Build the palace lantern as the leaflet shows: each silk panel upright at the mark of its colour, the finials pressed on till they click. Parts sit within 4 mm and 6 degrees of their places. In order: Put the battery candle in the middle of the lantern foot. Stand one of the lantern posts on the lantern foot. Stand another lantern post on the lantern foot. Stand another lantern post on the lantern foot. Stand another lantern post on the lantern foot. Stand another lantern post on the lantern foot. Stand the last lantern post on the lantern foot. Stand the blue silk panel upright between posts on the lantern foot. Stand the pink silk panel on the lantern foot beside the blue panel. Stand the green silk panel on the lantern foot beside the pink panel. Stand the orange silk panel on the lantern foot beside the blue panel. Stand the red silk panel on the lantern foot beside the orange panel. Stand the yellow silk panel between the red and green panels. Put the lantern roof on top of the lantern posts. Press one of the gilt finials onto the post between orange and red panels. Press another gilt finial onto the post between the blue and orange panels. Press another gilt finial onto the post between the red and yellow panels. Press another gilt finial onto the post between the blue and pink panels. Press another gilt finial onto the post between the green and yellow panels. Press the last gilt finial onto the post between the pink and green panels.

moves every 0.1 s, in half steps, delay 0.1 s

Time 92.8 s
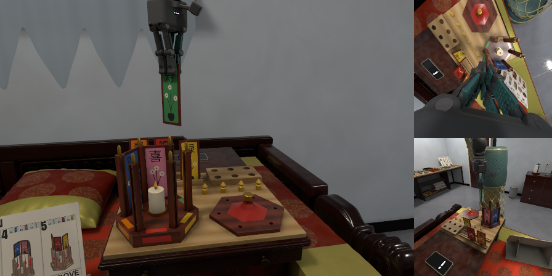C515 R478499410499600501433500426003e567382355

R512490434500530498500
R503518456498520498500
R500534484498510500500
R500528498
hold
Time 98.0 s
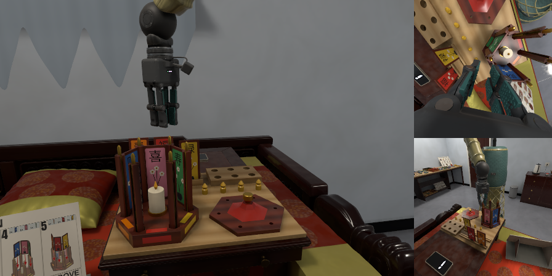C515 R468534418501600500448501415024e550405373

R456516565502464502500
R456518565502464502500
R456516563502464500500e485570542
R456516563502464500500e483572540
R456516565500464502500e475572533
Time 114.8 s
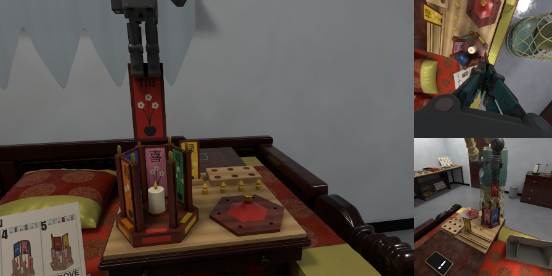C515 R470503374500600500515500401003e570382356

hold
hold
hold
hold
R500516502
R500534502
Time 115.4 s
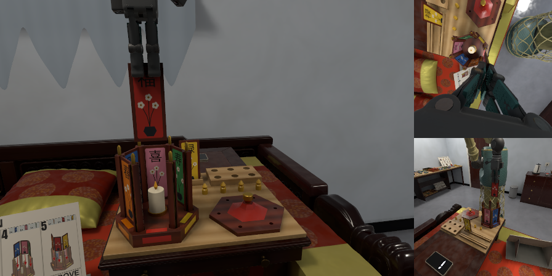C515 R470503374500600500515500401003e570382356

R498544502
R498542500
R500532498
R500522498
R500514500
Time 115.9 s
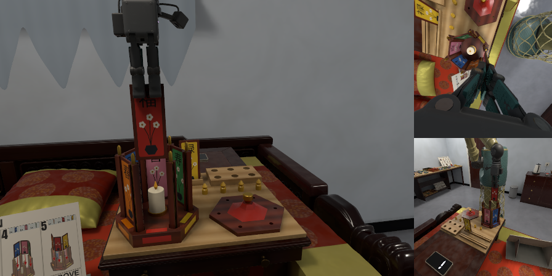C515 R470513374501600500515500401003e565385358

R500510500
hold
hold
hold
R500524500500498500500
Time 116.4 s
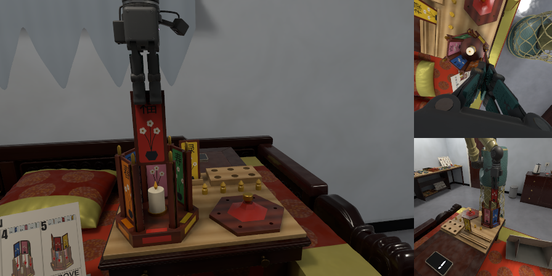C515 R470515374500600500515500401003e564385358

R502552500
R500570500
R500576498e463528519
R500578498e461532519
R500578498e457532517
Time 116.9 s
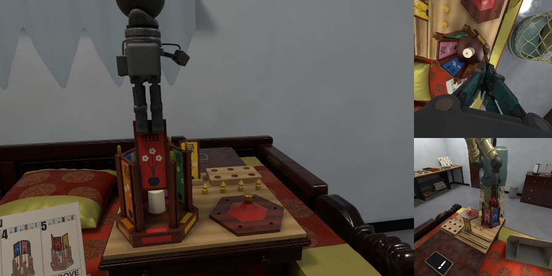C515 R471534374501600500516500401003e555392363

R500578498e456532515
R500574500e458532511
R500556500e468526509
R500534498
R500514500
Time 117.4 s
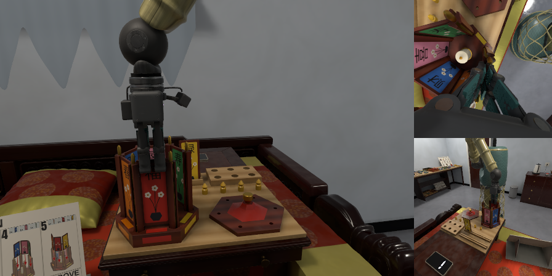C515 R471551374500600500516500401003e545400366

hold
R500500500
hold
R500500498500500500518
hold
hold
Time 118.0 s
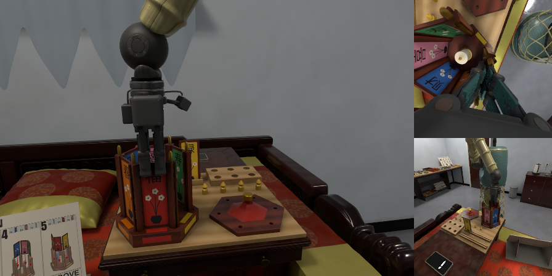C515 R471551374500600500516500401011e545400366

R500500500
hold
hold
R500474500
R500448502
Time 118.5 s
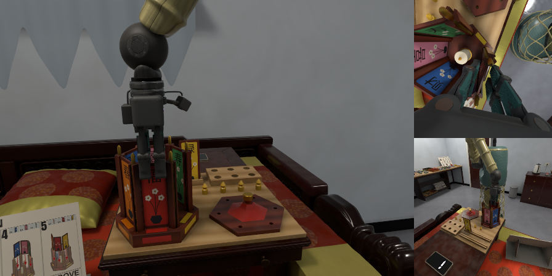C515 R471551374500600500516500401024e546399365

R504422514
R507414530
R514438560
R519470591e551516539
R521494607e543530549
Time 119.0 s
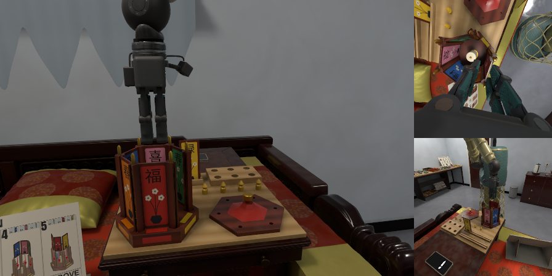C515 R473533384500600501516501401024e560395368

R523506607e533534547
R525508605e529536545
R523508603502502500500e525538543
R523510605
R523512605
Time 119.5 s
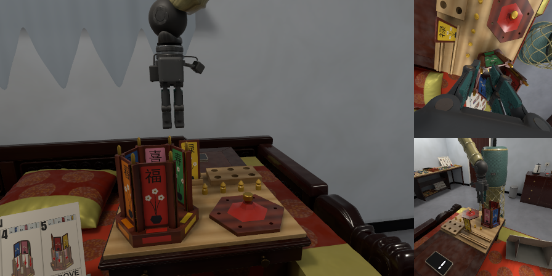C515 R478534414500600500515500401024e569406381

R523514605
R523520601
R519538589
R514556570
R507558542
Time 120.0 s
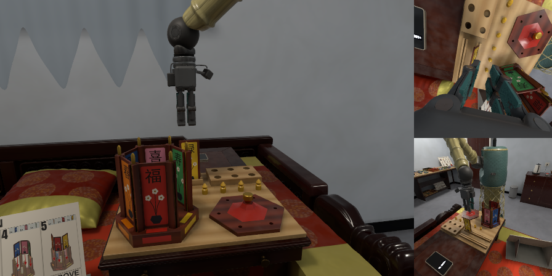C515 R484541441500600500515500401024e570420392

R502546516
R500522500
hold
hold
hold
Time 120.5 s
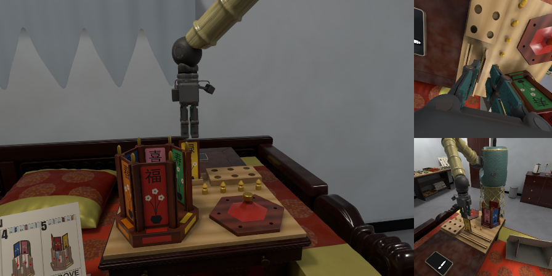C515 R484549445500600500515500401024e568423393

hold
hold
hold
R498520498e500516510
R498542498
R500546500
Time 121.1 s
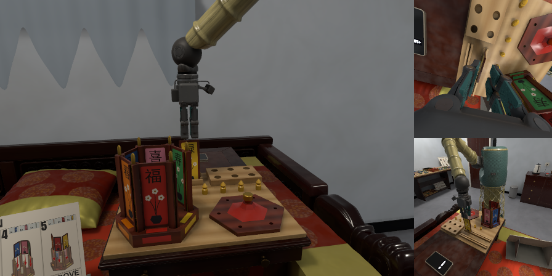C515 R484552444500600500515500401024e568426395

R500534500
R500518498
hold
hold
R500500500500500500476
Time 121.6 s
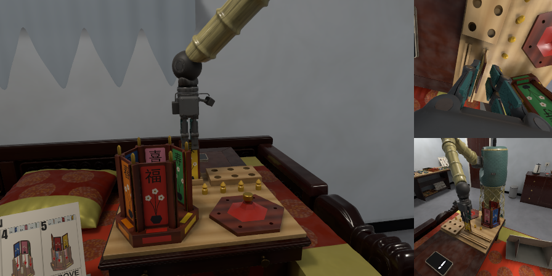C515 R484558444500600500515500401024e566428396

hold
hold
hold
hold
hold
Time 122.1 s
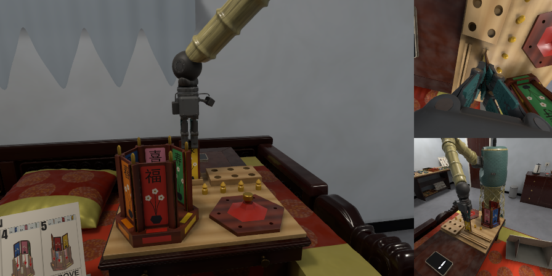C515 R484559445500600500515500401003e566429396

R500474500
R500446500500498500500
R500418498500494500500
R500402494500488500500
R502398484500476500500e541456481
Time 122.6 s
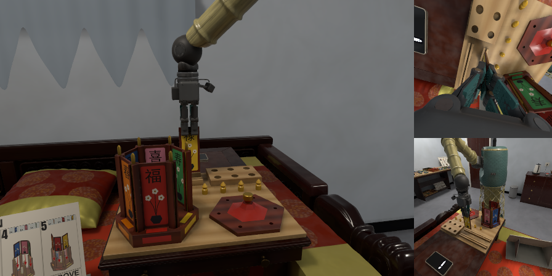C515 R484542444499600501520501402003e571420392

R507404472498466498500e547460481
R511410456498464498500e549456477
R514418440498464500500
R516430424500462500500
R516442416500462500500
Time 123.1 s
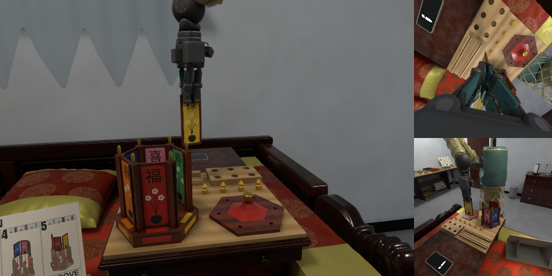C515 R488519431499600501552501414003e585407386

R513448412498462498500
R505448412498464498500
R497448412498464498500e531474479
R491448410498462498500
R483450413498462500500
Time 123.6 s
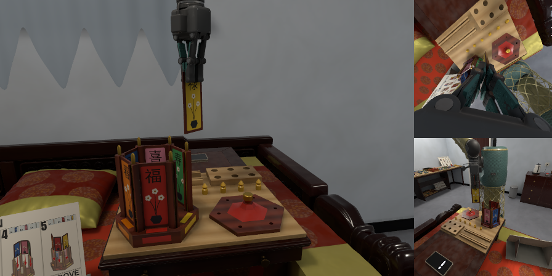C515 R489504406500600501579501438003e595397378

R475454413498464500500
R471472413498466500500
R470494417498470500500
R480518445498482500500
R493534478498492500500e486512512
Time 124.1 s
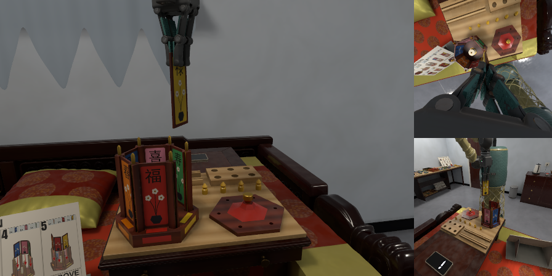C515 R483499385500600501593500463003e592393374

R498526494e494512512
Re498504504
hold
hold
hold
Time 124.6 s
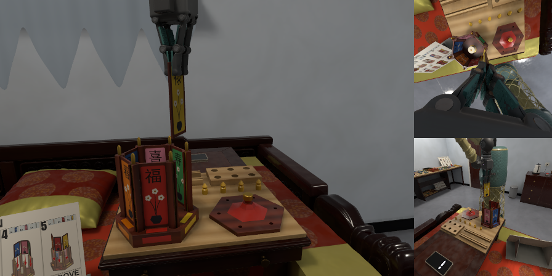C515 R483502384500600500593500464003e592395375

hold
hold
hold
R498518500
R498536500
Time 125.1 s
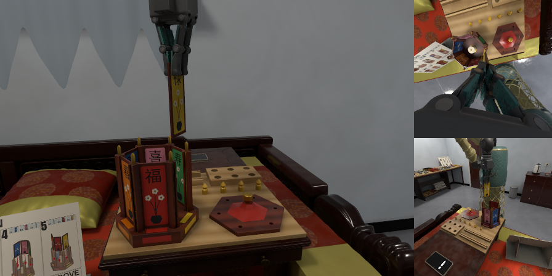C515 R483504384500600500593500464003e591395376

R498544500
R500542500502500500500e486514512
R500532500
R500522500
R500514500
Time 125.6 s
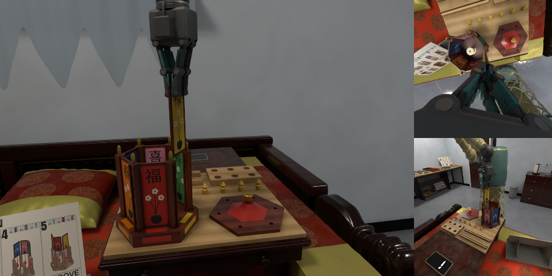C515 R483514385500600500593500464003e587398378

R500510498
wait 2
R498500500
hold
R500504500
R500524498
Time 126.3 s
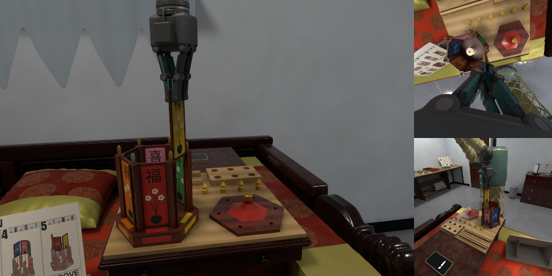C515 R483515385500600500593500464003e587398379

R500548496
R500566498
R500576500
R500578500e471532523
R500580498
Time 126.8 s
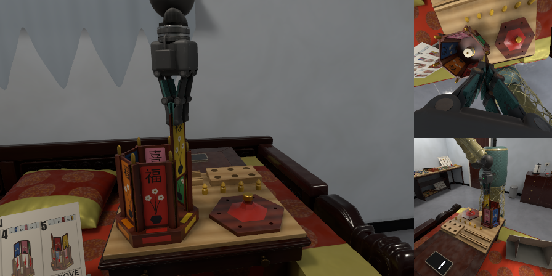C515 R483531384500600500593500464003e579405383

R500580500
R500574500
R500554500
R500534498
R500516498
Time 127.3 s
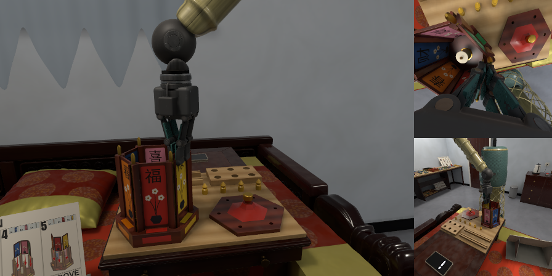C515 R483550384500600500593500464003e570411386

hold
hold
R500502500500500500518
hold
hold
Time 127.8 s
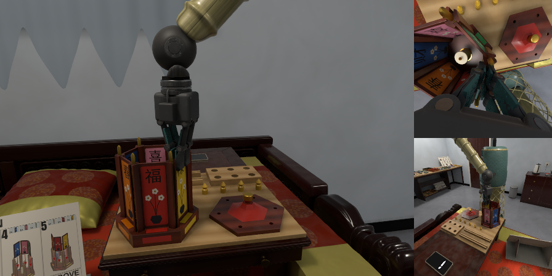C515 R483551384500600500593500464015e570411386

hold
hold
hold
R500476500
R502452500500500500520e530484495
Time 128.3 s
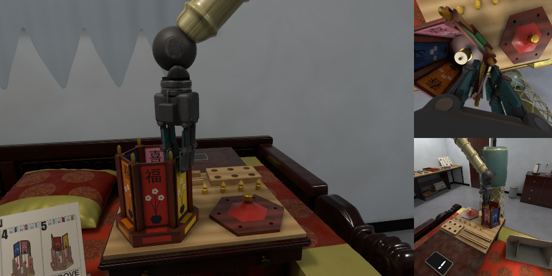C515 R483550384500600500593500464024e571410386

R506426500
R518418505
R548440515
R575476524
R589504531e588506511
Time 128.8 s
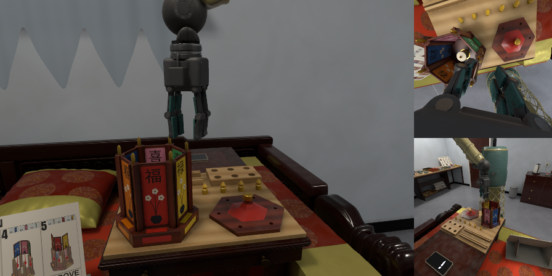C515 R493534388500600501593501464044e588403383

R593518531e586512512
R593524531
R589526529
R579544524
R563564522e533530519
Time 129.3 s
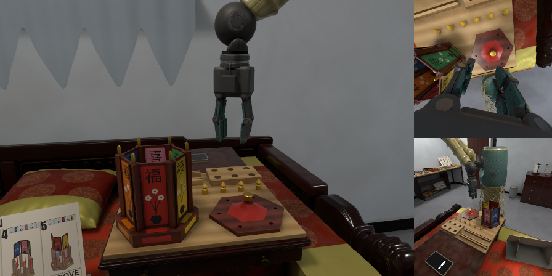C515 R517542396499600500593501464044e609407386

R542584515
R522592507
R508594500
R500588500e453542531
R498568500500500500500e463536525
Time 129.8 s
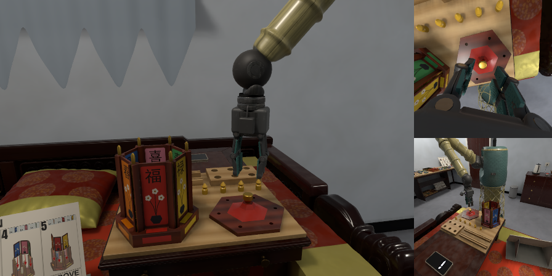C515 R523566398500600500593500464044e602418394

R500544500e474522515
R500520498
hold
hold
hold
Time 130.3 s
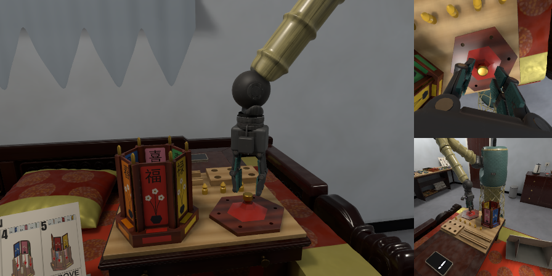C515 R523572398500600500593500464044e598421396

R500500500
hold
hold
R500518500
R500536500
R498540500
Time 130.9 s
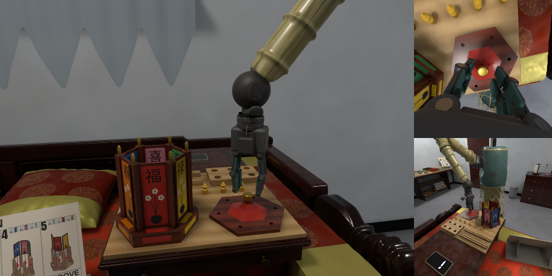C515 R524575398500600499593500464044e596423397

R498532500
R500516498
hold
hold
R500500500500500500470
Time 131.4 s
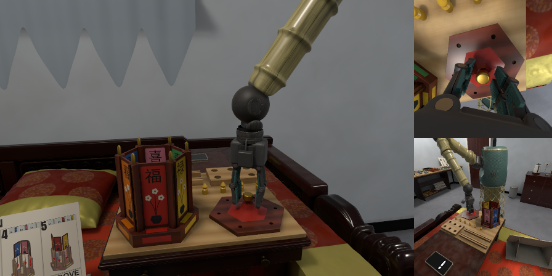C515 R523581398500600499593500464044e593425398

hold
hold
hold
hold
hold
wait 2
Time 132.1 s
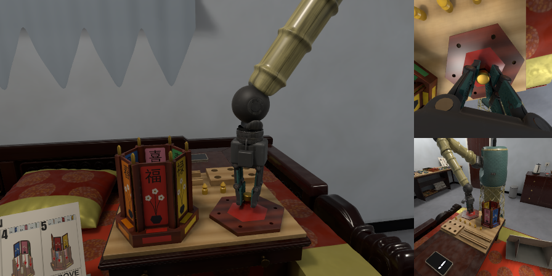C515 R523581398500600499593500464023e593425399

hold
hold
R500476500e518490495
R500450500e534476487
R500422498e547462477
R498402498e553454470
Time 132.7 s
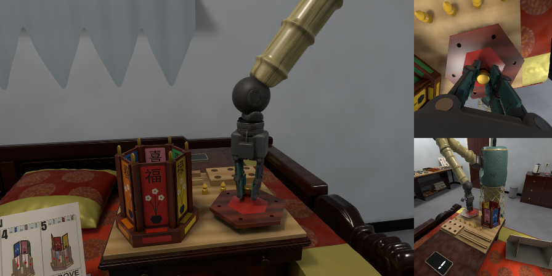C515 R524571398500600500593500464023e599421396

R498394500e557452466
R500394500e557456464
R500396500e555460464
R498394500e549462463
R492396498e541466465
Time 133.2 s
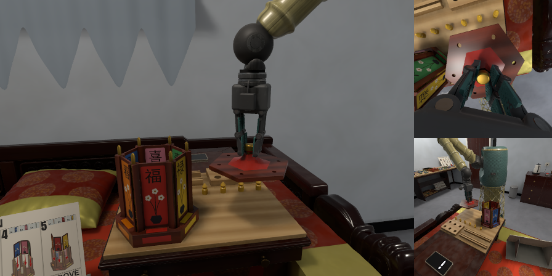C515 R524543398500600500593500464023e615408386

R480398497e527468467
R458412495e495472476
R434428492e462474487
R412456489e432482496
R400478485e414490504
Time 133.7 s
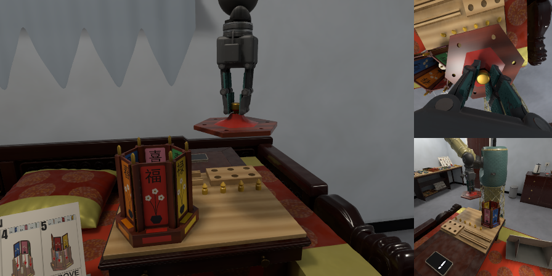C515 R510522396500600500593500464023e610401381

R396488485e408496505
R396490487e408500503
R398492487e410504501
R398494485e412506499
R400500485e412512499
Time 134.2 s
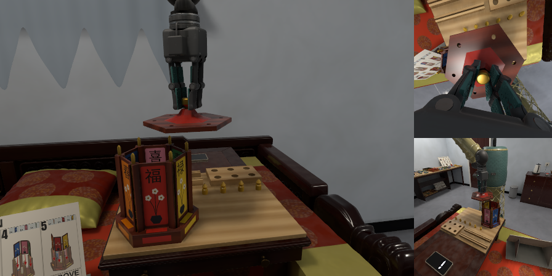C515 R482520392501600500593499464023e584401381

R410510487
R438522492
R468526495
R490516500
hold
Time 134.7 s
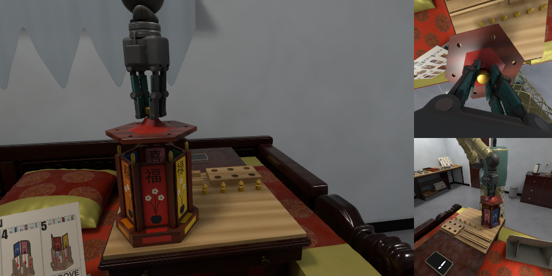C515 R467525390500600500593500464023e569405381

hold
hold
hold
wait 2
R500514498500498500500
R500528500
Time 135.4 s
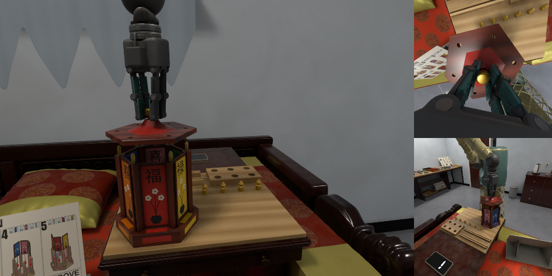C515 R467525390500600500593500464023e569406381

R500530500500498500500
R500522500
R502518498
R500518500
R500518500
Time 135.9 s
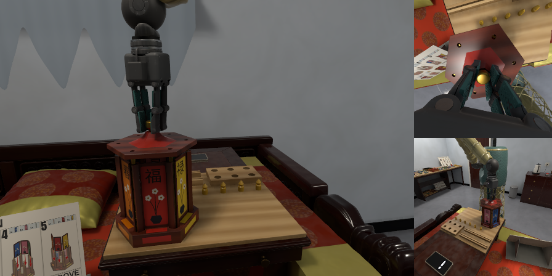C515 R468533390500600500594500465023e566408383

R500516500
R500508498
hold
hold
hold
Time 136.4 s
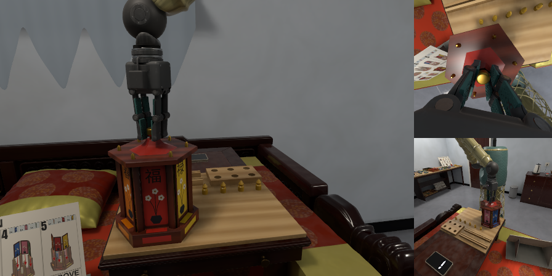C515 R468536390500600500594500465023e565409383

R498500500500500500521
hold
hold
hold
hold
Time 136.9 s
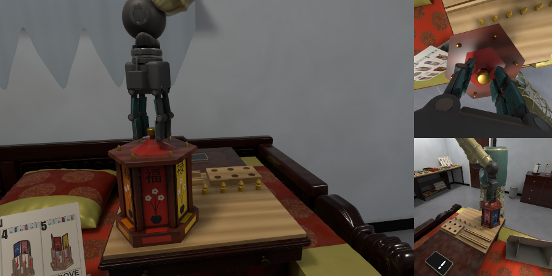C515 R468536390500600500594500465044e565409383

hold
R500474500500500500488e512492498
R502448502500502500500e522484495
R508438514500512500500e528476489
R515446532500524500500e526478489
R519472549500532500500e520488495
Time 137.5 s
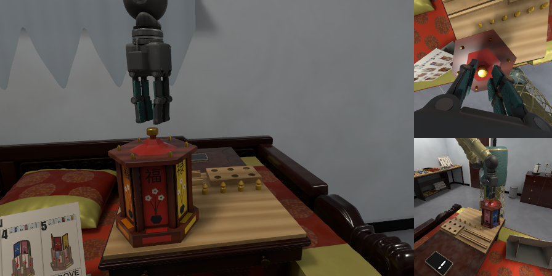C515 R469524394500600500590500456032e571405381

R522502559500536500500e510502504
R522520561500538498500e504508508
R520526559500538500500
R514528560500538500500
R506530560500538500500
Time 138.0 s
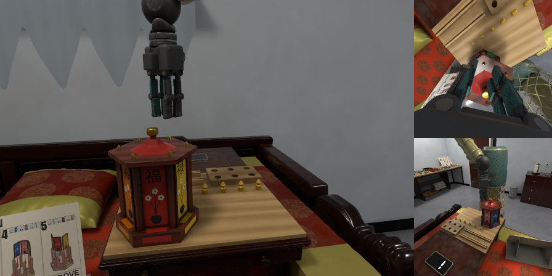C515 R474528411500600499569500427032e572407384

R492530558502538500500
R479532551502536500500
R475542537502536500500
R477556527502538500500
R484570516500534500500
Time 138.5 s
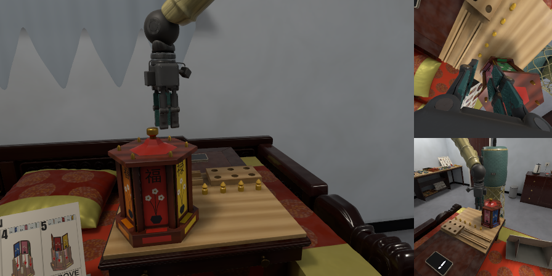C515 R469540423500600500538500408032e561414386

R490582508500528500500e458540511
R496594502502516500500e464546515
R500604500e465552519
R498604498e467558521
R498598498
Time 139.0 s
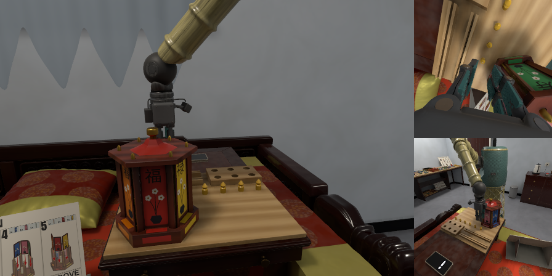C515 R468566424500600500525500403032e550429390

R500576500
R500550498
R500524498
hold
hold
